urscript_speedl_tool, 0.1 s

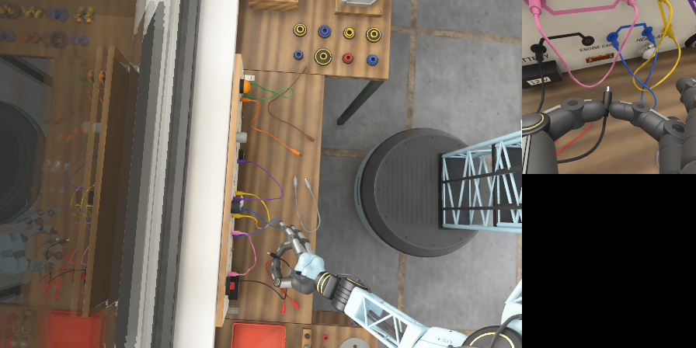R 56 1351 -133, -67 67 32, 39 -5 92, 4, tips 0 -17 158, 30 94 177, 0 10 161, -30 94 176. Base. Camera 1467, 1 100 9, 100 -1 0

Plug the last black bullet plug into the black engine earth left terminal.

speedl(in_tool([0.051, -0.036, 0.022, 0.41, 0.02, -0.35]), a=5)
rq_move(255)
set_thumb([0.000, 0.000, 0.000])
set_index([0.000, 0.000, 0.000])
set_middle([0.000, 0.000, 0.000])
set_ring([0.000, 0.000, 0.000])
set_base([0.000, 0.000, 0.00])
